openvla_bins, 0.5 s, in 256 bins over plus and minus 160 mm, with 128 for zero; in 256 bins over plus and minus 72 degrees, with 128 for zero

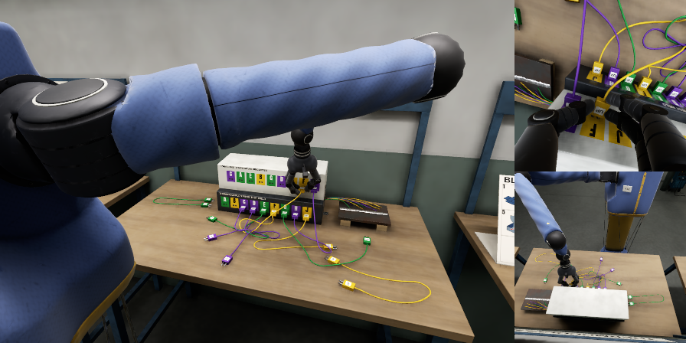R 182 68 1152, 11 74 66, -99 6 9, 16, tips 0 -20 174, 15 18 176, -15 18 177. Base. Camera 667, -2 -92 -38

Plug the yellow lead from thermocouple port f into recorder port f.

130 125 127 123 122 127 1 128 128 128 128 128 128 128 128 128 128 128 128
